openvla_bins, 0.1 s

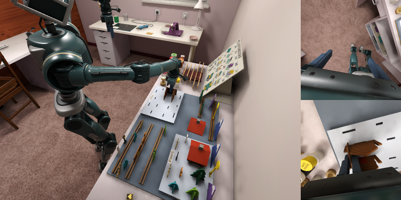R 146 -71 1018, 0 70 71, -37 66 -66, 9. L -282 -477 1038, 0 71 71, 41 65 -64, 110. Base. Camera 1601, 0 -71 -71

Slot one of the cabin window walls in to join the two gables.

128 128 128 128 128 128 45 128 128 128 128 128 128 255 128 128 128
